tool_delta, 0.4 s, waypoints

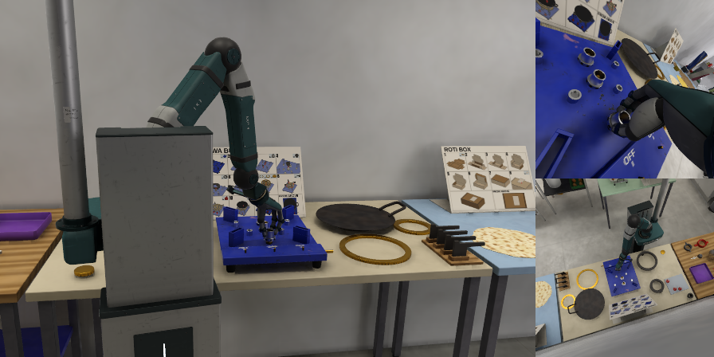R 20 564 1429, 0 100 0, 75 0 66, 21, tips 15 29 124, 24 64 125, 7 66 125. Base. Camera 1464, 1 26 97, 100 -3 0

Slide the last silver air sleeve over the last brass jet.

R500498503500500499485t501514496i499493498m500494498 B500500500
